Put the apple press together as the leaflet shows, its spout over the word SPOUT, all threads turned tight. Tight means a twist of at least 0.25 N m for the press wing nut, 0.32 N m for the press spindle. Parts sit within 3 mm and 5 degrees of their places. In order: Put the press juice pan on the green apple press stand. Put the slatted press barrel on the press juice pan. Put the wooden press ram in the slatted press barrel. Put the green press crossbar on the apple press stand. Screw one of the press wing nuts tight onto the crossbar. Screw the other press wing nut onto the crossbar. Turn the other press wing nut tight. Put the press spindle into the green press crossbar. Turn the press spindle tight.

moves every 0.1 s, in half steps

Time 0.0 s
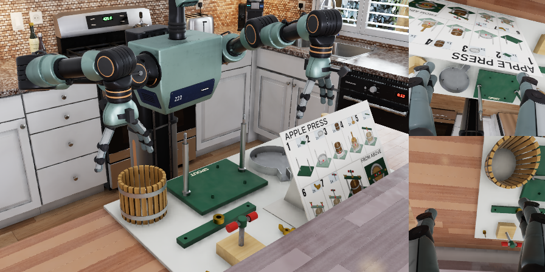C525 R453619479500600500568500574126t500425646i512574647m488574647e388579523 L580606531500600500432500426126t500575645i512426647m488426647e548566602

R498498504 L498498506
R498496504 L498496506e502504500
R498488504e500488500 L498490506e500490500
R498476504e500478500 L499478508e500478500
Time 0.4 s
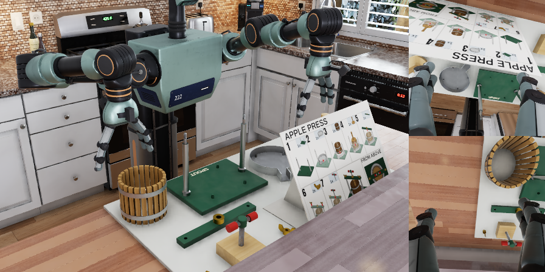C525 R453618479500600500568500574126t500425646i512574647m488574647e388578523 L580604530500600501432500426126t500575645i512426647m488426647e548565602

R498466506e500466500 L498466506e502472498
R498458506e500456500 L498458506e502464498
R498448504e502442502 L498450506e504464498
R498442504e503428508 L498444506e508478493
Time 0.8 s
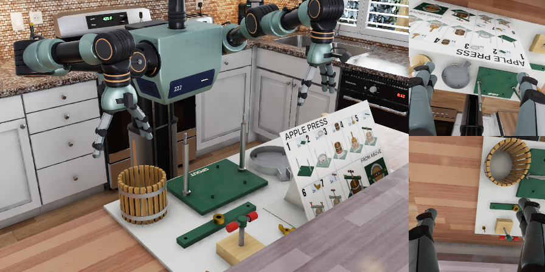C525 R452608479500600500568500574126t500425646i512574647m488574647e388569523 L580594530500600500432500426126t500575645i512426647m488426647e548557601

R498440504e503428508 L498442506e507482491
R498448504e502442502 L499450508e504468496
R498452504e502450502 L499454508e502460500
R498452504e502450500 L498454506e500456500
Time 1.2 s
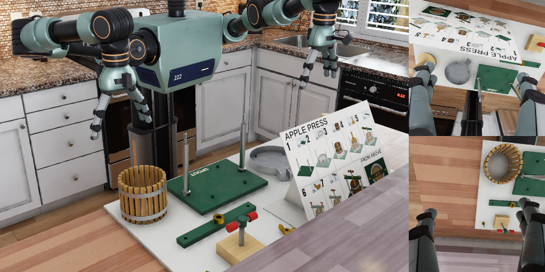C525 R452597479500600500568500574126t500425646i512574647m488574647e388556524 L580583530500600500432500426126t500575645i512426647m488426647e549550601

R498454504e502452500 L498454506e500456500
R498454504e502454500 L499454508e500454500
R498452506e502448502 L499452508e502460500
R500450506e502448502 L499452508e502460500
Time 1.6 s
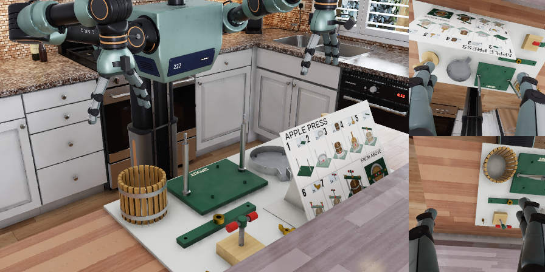C525 R452587479500600500568500574126t500425646i512574647m488574647e388547524 L580573530500600500432500426126t500575645i512426647m488426647e549540601

R500454506e502452500 L499454508e500454500
R498452504e502452500 L499454508e500454500
R496452504e502450500 L498454506e500456500
R498450504e502446502 L498452506e500458500
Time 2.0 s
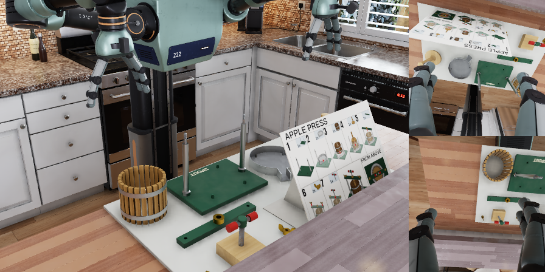C525 R452577479500600500568500574126t500425646i512574647m488574647e388537524 L580564530500600500432500426126t500575645i512426647m488426647e549530601

R498452504e502450500 L499452508e500456500
R498452506e502452500 L499454508e500456500
R498454506e500456498 L499456508e498450502
R498462504e500470494 L499464508e494436504
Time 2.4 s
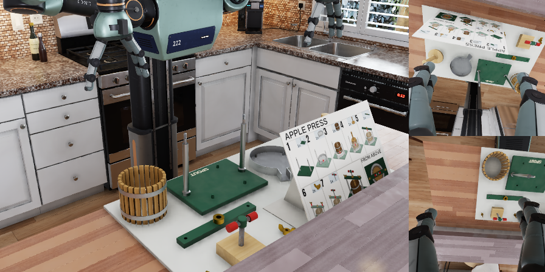C525 R453568479500600500568500574126t500425646i512574647m488574647e388527524 L580554530500600501432500426126t500575645i512426647m488426647e549520601

R498474504e500482494 L499474508e492446505
R498484504e500488498 L496484506e496476504
Re500490502 Le500502498
hold
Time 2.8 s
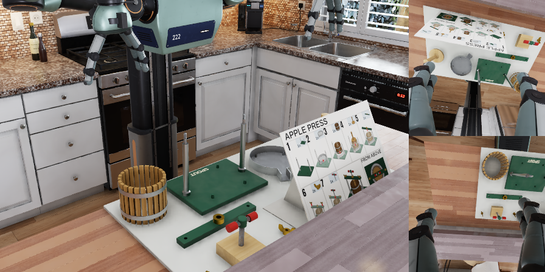C525 R453565479500600500568500574126t500425646i512574647m488574647e388525523 L579552530500600501432500426126t500575645i512426647m488426647e548512601

R498498506
hold
hold
L505496492492502497500
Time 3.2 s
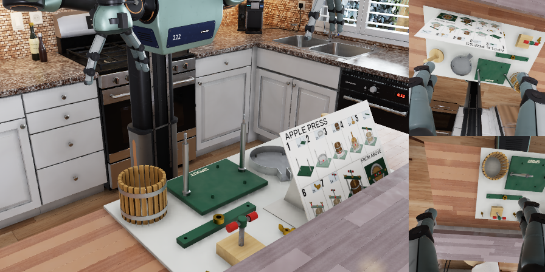C525 R453565479500600500568500574126t500425646i512574647m488574647e388525523 L580552530500600500432500426126t500575645i512426647m488426647e548512601

L514494473481502491500e517554483
L521496460475504488500e517572481
L525494454469504486500e513574485
L523490456467504484500
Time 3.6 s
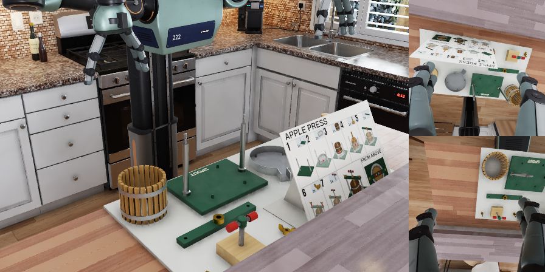C525 R453566479500600500568500574126t500425646i512574647m488574647e388525523 L585551519509598481430492429126t500575645i512426647m488426647e551525598

L520488466471504486500
L511490483481502491500
hold
hold
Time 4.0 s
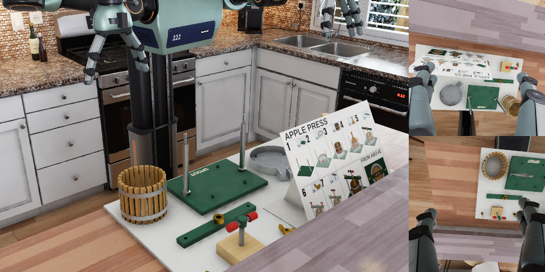C525 R453565479500600500568500574126t500425646i512574647m488574647e388525523 L587549515514594470429488431126t500575645i512426647m488426647e552533597

L498498506
R498498504
hold
R506510500500502496500t500508500i500492500m500492500 L509506513500500498500
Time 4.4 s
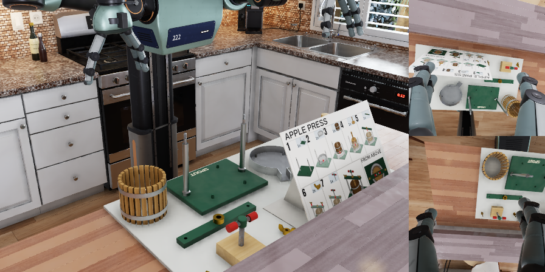C525 R453566479500600500568500574126t500425646i512573647m488573647e388525523 L587549515514594470429488431126t500575645i512426647m488426647e552533597

R523530488501506488500t500512500i500488500m500488500 L528520530498500496500
R534546477503508480500t500511500i500489500m500489500 L545534541498500494500
R544552477506510475500t500508499i500490499m500490499 L558542550495498492500
R557562482510510469500t500507500i500489500m500489500 L566550559495498490500
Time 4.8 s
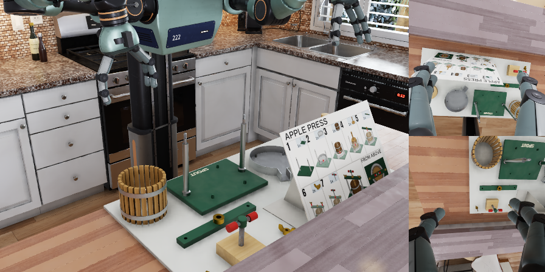C525 R461576474515599504571486569101t500440646i512558647m488558647e390528521 L597557523518593468429490431126t500575645i512426647m488426647e555548598

R561562486510510467500t500506500i500489500m500489500 L569554567493498486500
R563564487510512465500t500506500i500488500m500488500 L568556575491498485500
R559560488508512465500t500507500i500489500m500489500 L560554578489498485500
R559562490507512463500t500508500i500489500m500489500 L556556584489496485500
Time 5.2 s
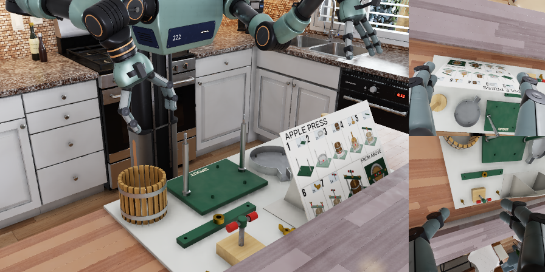C525 R476590470540591509570463561079t500448646i512544647m488544647e392528519 L612569539529588461429493430126t500575645i512426647m488426647e557570604

R558558494505512462500t500508500i500488500m500488500 L547554589493496484500
R554554496503512464500t500509500i500488500m500488500 L537552592495496486500
R548552501503512464500t500509500i500488500m500488500 L527552596497496488500
R542546503501514464500t500509500i500488500m500488500 L519550599497496488500
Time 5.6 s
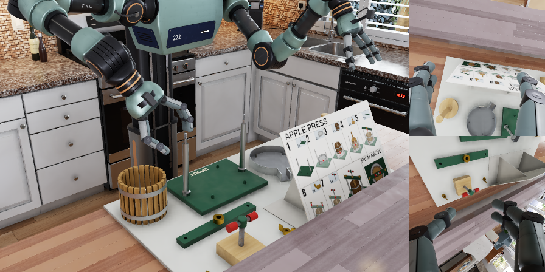C525 R486601469560580508564446554058t500457646i512531647m488531647e395530516 L619579555537583459430496429126t500575645i512426647m488426647e558590616

R539540507499516464500t500511500i500487500m500487500 L513550601497496486500
R535534511499518464500t500512500i500494500m500494500 L508550606495496484500
R529528516500520466500t500512500i500494500m500494500e484550505 L501546602495496484500
R523524516502522468500t500513500e479560514 L499542596495496486500
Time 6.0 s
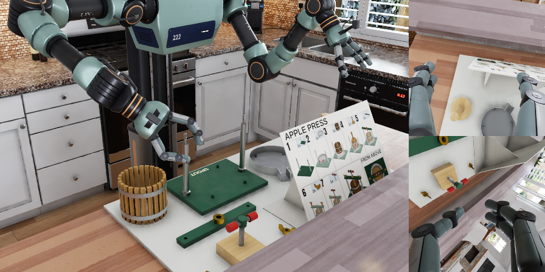C525 R495609470580560498554429545031t500472646i512520647m488520647e393539517 L620591579549576457432502427126t500575645i512426647m488426647e556606635

R521520515502522470500t500504499i500496499m500496499e473570520 L499532570495496490500
R519516513502524472500t500513495i500488496m500488496e479562520 L500514534
R517514513502528472500t500503499i500498499m500498499e483550519
R513516511500530476500t500511497i500494498m500494498e482552523 L502498498500500500500
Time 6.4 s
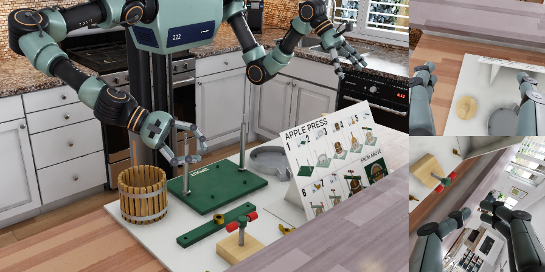C525 R500613472589542483545418534014t500482644i512513645m488513645e388552521 L621594585552574456433503426126t500575645i512426647m488426647e555612647

R511518513500532478500t500498502i500505502m500505502e480572534
R509518519501532482500t500501500i500499500m500499500 L498500504
R510516525499534486500t500496503i500505502m500505502
R514520533497538492500t500498501
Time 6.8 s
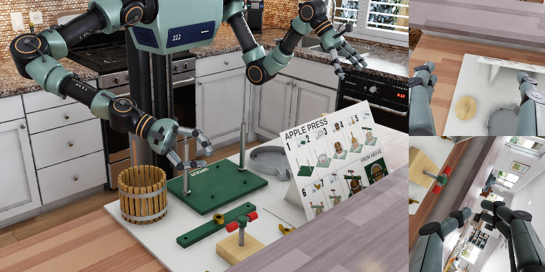C525 R502617474587531461542412523016t500482645i512515646m488515646e385569529 L620594585552574456433503426126t500575645i512426647m488426647e555612647

R519520535500538500500
R521518535505534510500
R520512529507534514500
R518508525509532517500
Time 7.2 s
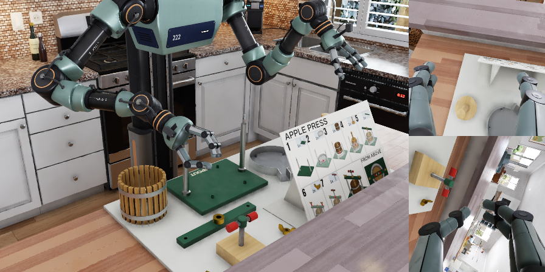C525 R506622480572538442552415508019t500481645i512517647m488517647e390595545 L620594585552574456433503426126t500575645i512426647m488426647e555612647

R514502521513530519500
R509498519519528519500
R503494520521526517500
R500492522525524516500
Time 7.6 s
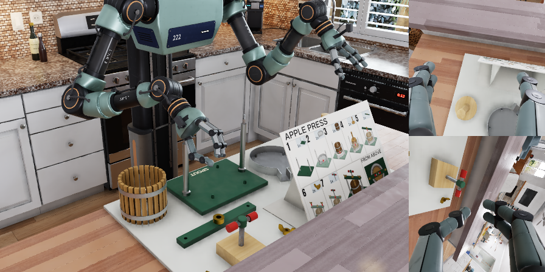C525 R508622483556553436561422488019t500481645i512517647m488517647e406612555 L621594585552574456433503426126t500575645i512426647m488426647e555612647

R498488522529520514500
R496486524531520512500
R494482525533518512500
R490478523535514510500
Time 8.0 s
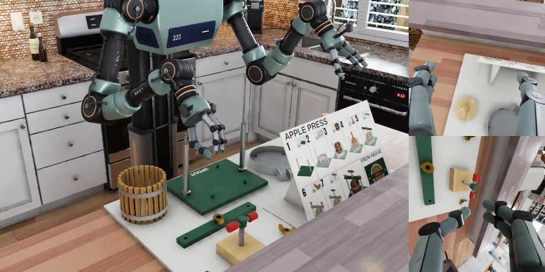C525 R507619489540573445564435460019t500481645i512517647m488517647e421617554 L621594585552574456433503426126t500575645i512426647m488426647e555612647

R483472521537510507500
R475470518537508507500
R465466513537508509500
R456466507537506511500
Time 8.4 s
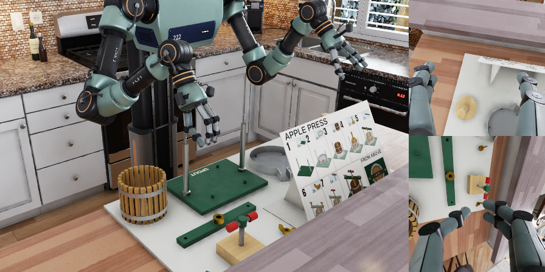C525 R503614492533586461565449443019t500481645i512517647m488517647e422609539 L621594585552574456433503426126t500575645i512426647m488426647e555612647

R450468506537506511500
R450470506537506511500
R450468506537506511500
R452464507537508511500
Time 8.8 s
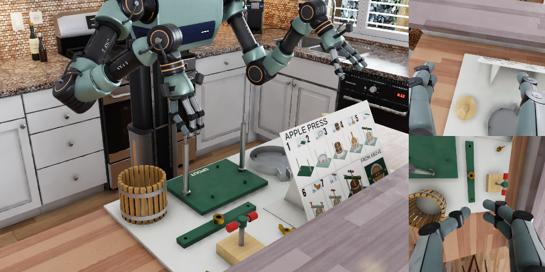C525 R491607494523596487565475428019t500481645i512517647m488517647e413592524 L620594585552574456433503426126t500575645i512426647m488426647e555612647

R464470507529506508500
R482484505
hold
hold
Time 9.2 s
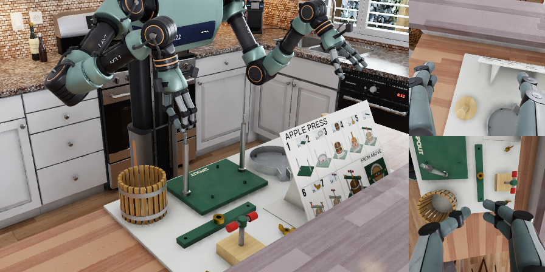C525 R487604494520598496564483425019t500481645i512517647m488517647e410585520 L620594585552574456433503426126t500575645i512426647m488426647e555612647

R500498504500500500500
hold
R498498502
hold
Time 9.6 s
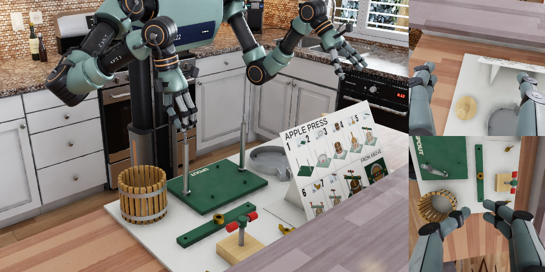C525 R488604494520598496564483425019t500481645i512517647m488517647e410586520 L621594585552574456433503426126t500575645i512426647m488426647e555612647

hold
L498496506
hold
hold
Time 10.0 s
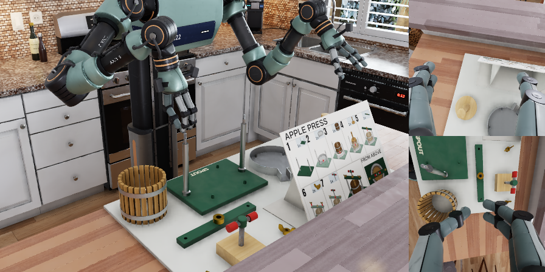C525 R487604494520598496564483425019t500481645i512517647m488517647e410586520 L620594585552574456433503426126t500575645i512426647m488426647e555612648

hold
B499503500
B496510500
B491522500
B486533500
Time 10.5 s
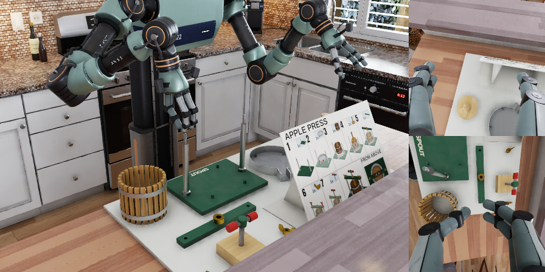C525 R488605497520598496564484425019t500481645i512517647m488517647e412586525 L621594588552574457433504426126t500575645i512426647m488426647e557612652

B482544500
B479552500
B477557500
B476559500
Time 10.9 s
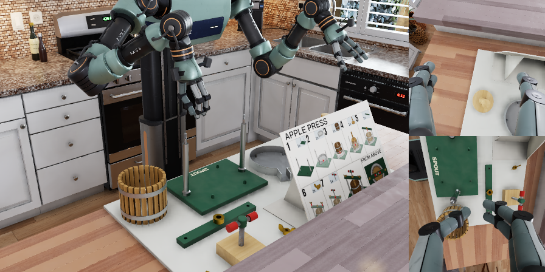C525 R497604521520598495564483425019t500481645i512517647m488517647e420586546 L630594612552574456433503426126t500575645i512426647m488426647e565612674

B475561500
B476559499
B478556499
B480550500
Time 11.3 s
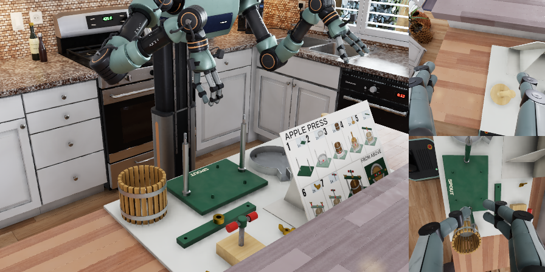C525 R506604545520598496564483425019t500481645i512517647m488517647e429586571 L639594636552574456433503426126t500575645i512426647m488426647e574612698

B483541500
B487531500
B492521500
B497509500
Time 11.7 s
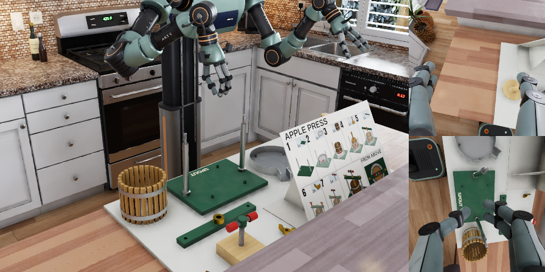C525 R512604561520598495564483425019t500481645i512517647m488517647e434586586 L645594652551574456433502426126t500575645i512426647m488426647e580612713

hold
hold
hold
hold
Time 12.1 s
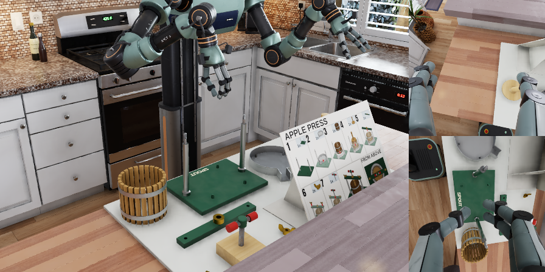C525 R512605559520598496564484425019t500481645i512517647m488517647e434586586 L645594650552574456433503426126t500575645i512426647m488426647e580612713

hold
hold
hold
hold
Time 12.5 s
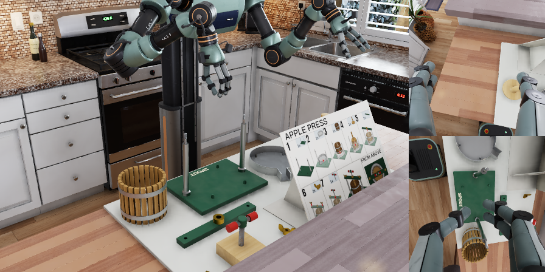C525 R512604561520598495564483425019t500481645i512517647m488517647e434586586 L645594651552574456433503426126t500575645i512426647m488426647e580612713

hold
hold
R503508512504514498500
R510520521508530495500
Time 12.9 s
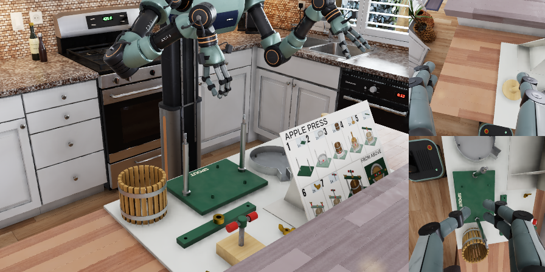C525 R512605560521598496561484423019t500481645i512517647m488517647e434586586 L645594650552574456433503426126t500575645i512426647m488426647e580612713

R512528523512536495500
R514526521512536495500
R513528519512536495500
R514526521512536493500
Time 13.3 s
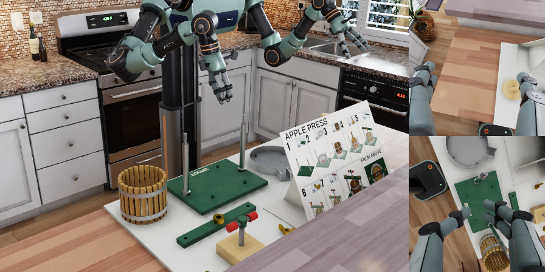C525 R515611564523597498538489408019t500481645i512517647m488517647e435591590 L645594651552574456433503426126t500575645i512426647m488426647e580612713

R512526521512536495500
R510526521510534495500
R512528523512536495500
R512526521512536493500
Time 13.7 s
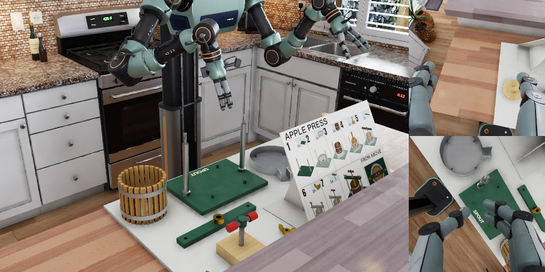C525 R518618569527596500512497401019t500481645i512517647m488517647e435596594 L645594651552574456433503426126t500575645i512426647m488426647e580612713

R512526521512536493500
R512526521510534495500
R512526521512534495500
R512526521512536495500
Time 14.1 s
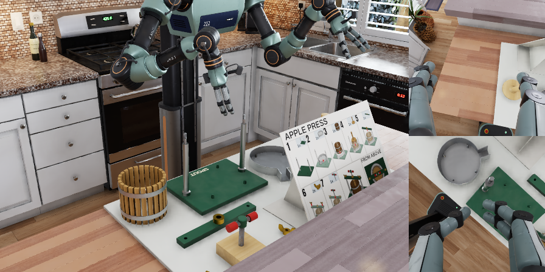C525 R521624573531595501486505401019t500481645i512517647m488517647e436601599 L645594651552574456433503426126t500575645i512426647m488426647e580612713

R511526519512536493500
R512526521512534493500
R510528521512534493500
R509528519512534495500
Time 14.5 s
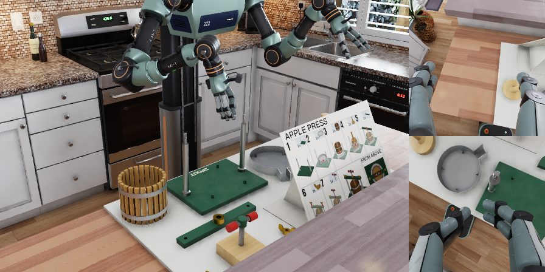C525 R523630576535594501462515409019t500481645i512517647m488517647e435605605 L645594651552574456433503426126t500575645i512426647m488426647e580612713

R511526519512536495500
R511526519512536493500
R511526519512536493500
R509528519512534493500
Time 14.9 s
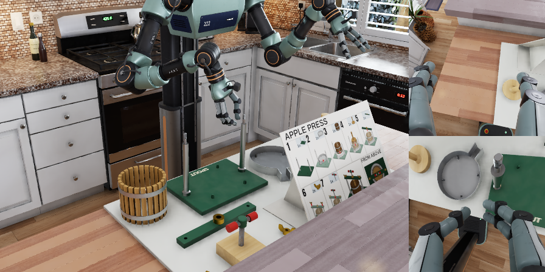C525 R526636580539592499440525424019t500481645i512517647m488517647e436610613 L645594651552574456433503426126t500575645i512426647m488426647e580612713

R511528519512534493500
R511528519512536493500
R511528519512534495500
R511528519512534495500
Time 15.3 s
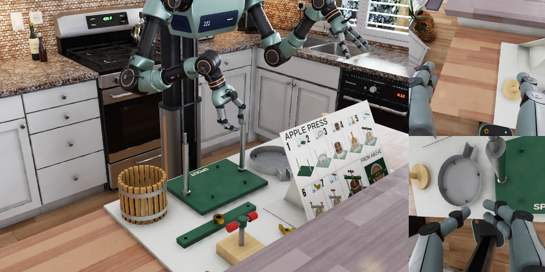C525 R529642583543590497425534444019t500481645i512517647m488517647e438615622 L645594651552574456433503426126t500575645i512426647m488426647e580612713

R511528519514536493500
R511528519514534493500
R511528517514534493500
R513530517514534495500
